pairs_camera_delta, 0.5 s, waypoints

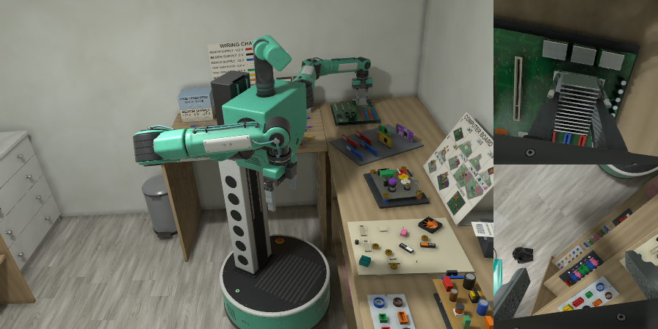R 105 92 1244, 11 85 51, 56 -48 68, 110. L 681 -392 2502, 11 86 50, 99 -6 -11, 37. Base. Camera 1085, -11 -85 -51

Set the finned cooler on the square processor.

R: position x=+0 y=+0 z=+0 rotation rx=+0.0 ry=+0.0 rz=-0.1 | L: position x=+0 y=+1 z=+2 rotation rx=+0.2 ry=+0.2 rz=-0.3 grip=+40 | base forward=+0 left=+0 turn_left=+0.0
